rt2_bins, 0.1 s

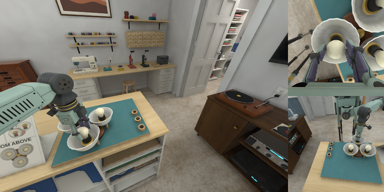R 611 141 149, 0 0 -100, 96 -27 0, 51. Base. Camera 240 -31 529, 79 -29 -54, -34 -94 0

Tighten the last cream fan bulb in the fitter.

0 128 128 128 128 128 128 146 128 128 128
